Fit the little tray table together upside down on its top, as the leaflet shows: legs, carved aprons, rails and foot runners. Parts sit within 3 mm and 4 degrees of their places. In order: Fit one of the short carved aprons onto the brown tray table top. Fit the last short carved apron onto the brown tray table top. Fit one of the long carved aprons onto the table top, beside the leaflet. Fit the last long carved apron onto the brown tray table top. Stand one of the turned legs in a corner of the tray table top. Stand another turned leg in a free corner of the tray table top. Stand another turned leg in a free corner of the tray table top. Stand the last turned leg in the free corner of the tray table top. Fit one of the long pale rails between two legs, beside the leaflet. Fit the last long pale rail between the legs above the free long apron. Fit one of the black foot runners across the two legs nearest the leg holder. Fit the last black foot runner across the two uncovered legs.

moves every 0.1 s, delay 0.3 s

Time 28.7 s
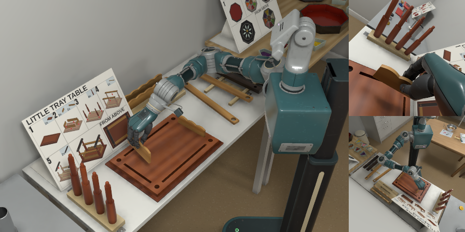C541 R468794540485598488425480437004t514537625i521556626m504556626r490540566l479539560e537764631

R501515495500498500500
R501509499
hold
hold
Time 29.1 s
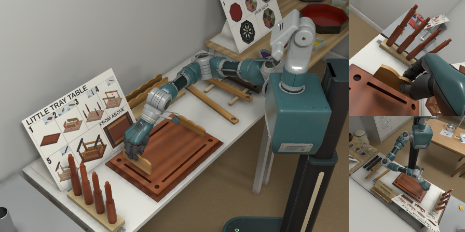C541 R466799530487598485435480427004t514537625i521556626m504556626r490540566l479539560e532767624

hold
R501510499502499501500
R500521500505499502500
R500521500
R501513499
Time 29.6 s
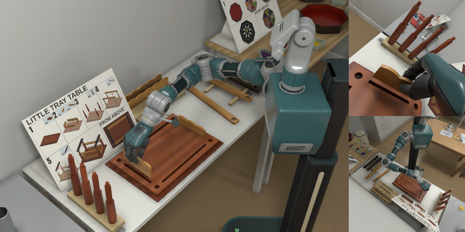C541 R466801530487598486435481426004t514537625i521556626m504556626r490540566l479539560e532768624

R502507499
R502504498500500499500
R501503499499500499500
R500504500499500498500
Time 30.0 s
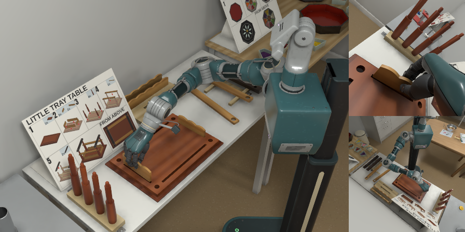C541 R466808530486598490436483425004t514537625i521556626m504556626r490540566l479539560e533770623

hold
R501501499
hold
hold
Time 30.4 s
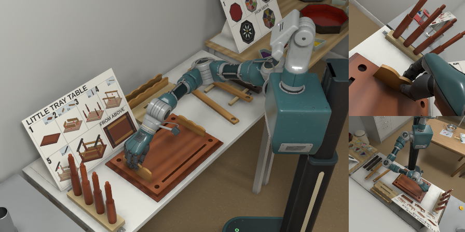C541 R466810530487599489436483425004t514537625i521555626m504556626r490540566l479539560e533771623

R501500499499500500500
R501499499
R501493499
R501485499500500499500
R500480500
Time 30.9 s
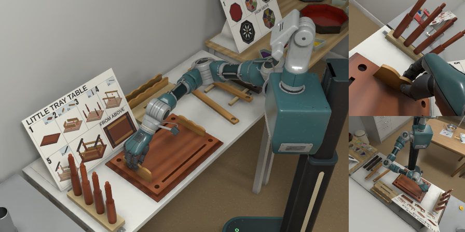C541 R466810530488599488436483425004t514537625i521555626m504556626r490540566l479539560e533771623

R500479500499500499500
R500483500e496488502
R500487499e497491502
R500493499
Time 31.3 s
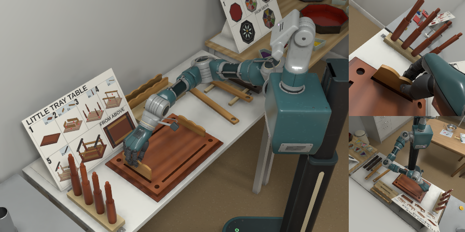C541 R466805530489599487436483425004t514537625i521555626m504556626r490540566l479539560e532769623

R501497499
hold
hold
hold
